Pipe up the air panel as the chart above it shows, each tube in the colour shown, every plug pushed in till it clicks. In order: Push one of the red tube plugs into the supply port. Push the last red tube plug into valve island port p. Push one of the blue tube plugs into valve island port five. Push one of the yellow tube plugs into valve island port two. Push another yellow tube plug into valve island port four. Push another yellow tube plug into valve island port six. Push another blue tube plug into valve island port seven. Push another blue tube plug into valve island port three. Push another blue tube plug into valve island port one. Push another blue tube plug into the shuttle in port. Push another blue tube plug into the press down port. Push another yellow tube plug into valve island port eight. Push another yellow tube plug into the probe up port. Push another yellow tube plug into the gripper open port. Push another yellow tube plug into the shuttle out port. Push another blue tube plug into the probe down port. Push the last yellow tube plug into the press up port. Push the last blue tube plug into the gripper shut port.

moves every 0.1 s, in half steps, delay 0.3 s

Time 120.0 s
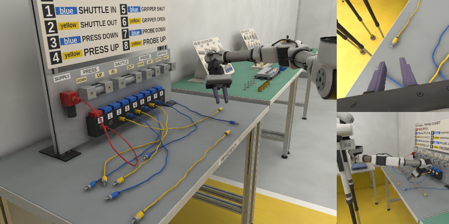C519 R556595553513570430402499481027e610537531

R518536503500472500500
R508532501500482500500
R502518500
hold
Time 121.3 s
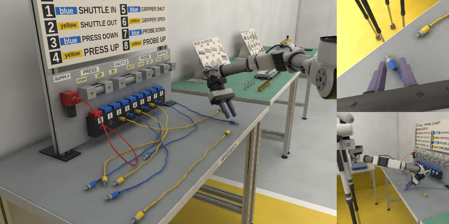C519 R566610552535571438413500451027e609542531

R500512500
hold
hold
R500500500500500500472
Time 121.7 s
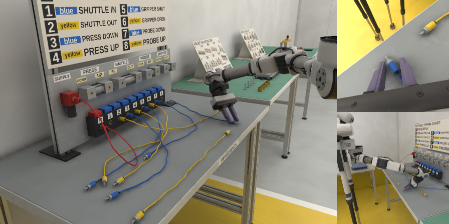C519 R567615551534570438412500452027e611544531

hold
hold
hold
hold
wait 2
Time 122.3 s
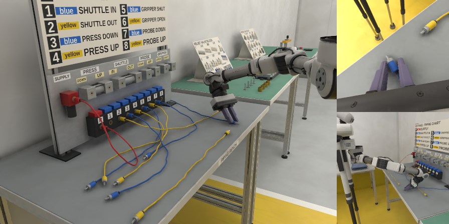C519 R567615551534570438412500452014e610544531

hold
R500480500
R504458501500502500500
R520436501500508500500e533454497
R538426500500516500500
R555422499500524500500
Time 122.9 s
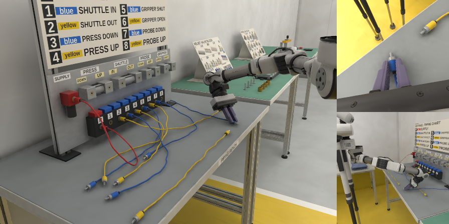C519 R567613551534570438412500452013e612542531

R562422494500530500500e582438483
R561420488500534500500e581426475
R556416481498536500500e580426466
R545416473498538500500e581436460
